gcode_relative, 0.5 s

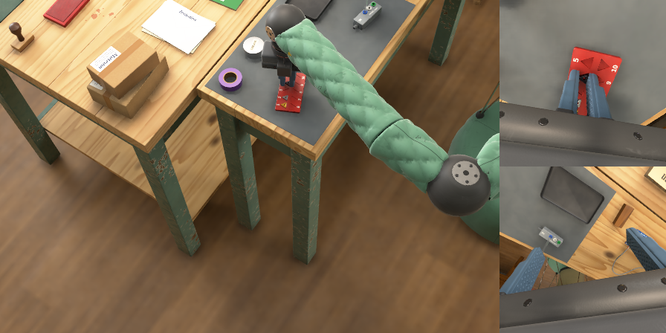R 669 -314 267, 0 0 -100, 0 -100 0, 110. L 834 -23 20, 0 0 -100, -94 35 0, 12. Camera 1009 906 1361, -3 -47 -88, -98 18 -7

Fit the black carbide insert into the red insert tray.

T1 G91 G1 X0.0 Y-0.1 Z0.0
T2 G91 G1 X3.3 Y10.0 Z10.2 A0.7 B1.7 C0.0 S0.0
